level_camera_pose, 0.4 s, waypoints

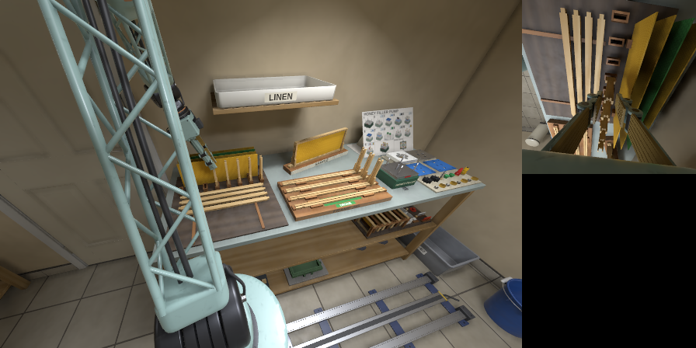R -238 458 698, 33 94 8, -25 1 97, 34. Base. Head -106 37. Camera 629, 0 60 80, 100 0 0
R441615424533594508475501597034 B500500500 E500500

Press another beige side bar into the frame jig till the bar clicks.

R441616424534594508475501597034
